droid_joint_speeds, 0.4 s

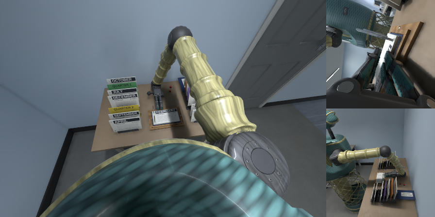R joints 100 19 10 79 3 -106 -76, 570 -270 795, -93 36 -7, 7 -3 -100, 13. Torso joints 638. Base. Head -30 54. Camera 114 -37 1476, 51 -29 -81, -50 -87 0

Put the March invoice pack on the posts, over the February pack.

[0.52, 0.14, -0.18, 0.32, -0.21, 0.39, -0.01, 0.88, 0.003, 0.000, 0.000, 0.000, 0.00, 0.00]
